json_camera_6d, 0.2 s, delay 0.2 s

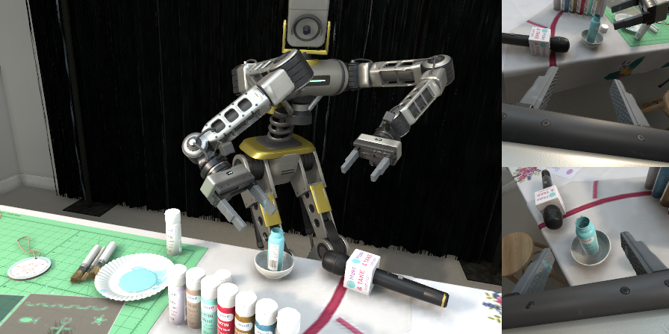R 11 104 797, 63 70 -33, -64 24 -73, 90. L 273 11 945, -62 61 -49, -74 -24 63, 70. Camera 481, 3 -94 -34
{"right": {"position": [0.011, 0.104, 0.797], "rotation": [0.431, -0.669, -0.605, -0.644, 0.241, -0.726], "gripper": 0.090}, "left": {"position": [0.273, 0.011, 0.945], "rotation": [-0.260, -0.756, -0.600, -0.738, -0.245, 0.628], "gripper": 0.070}}

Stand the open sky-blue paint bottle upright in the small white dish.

{"right": {"position": [-0.003, 0.066, 0.797], "rotation": [0.597, -0.436, -0.673, -0.646, 0.236, -0.726], "gripper": 0.090}, "left": {"position": [0.273, 0.011, 0.945], "rotation": [-0.260, -0.756, -0.600, -0.739, -0.245, 0.628], "gripper": 0.070}}
